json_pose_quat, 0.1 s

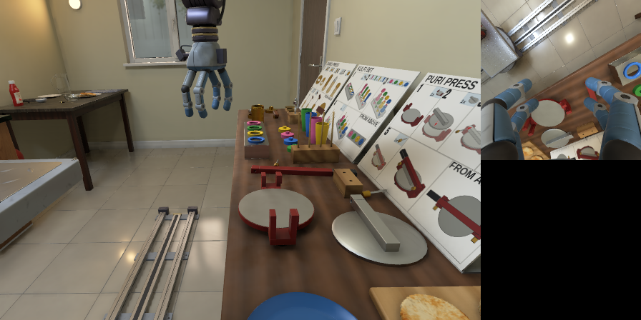R 423 581 203, -1 -1 -100, 51 86 -1, 83, tips 18 -53 147, 18 47 147, -18 47 147, -18 -47 147. Base. Camera 508 -98 331, -2 93 -37, 100 1 -3
{"arm": {"position": [0.423, 0.581, 0.203], "rotation": [0.002, -0.266, -0.964, 0.005], "gripper": 0.083, "thumb": [0.018, -0.053, 0.147], "index": [0.018, 0.047, 0.147], "middle": [-0.018, 0.047, 0.147], "ring": [-0.018, -0.047, 0.147]}, "base": [0.000, 0.000, 0.000]}

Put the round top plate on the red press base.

{"arm": {"position": [0.476, 0.554, 0.191], "rotation": [0.001, -0.324, -0.946, 0.001], "gripper": 0.067, "thumb": [0.018, -0.045, 0.147], "index": [0.018, 0.036, 0.136], "middle": [-0.018, 0.036, 0.136], "ring": [-0.018, -0.036, 0.136]}}
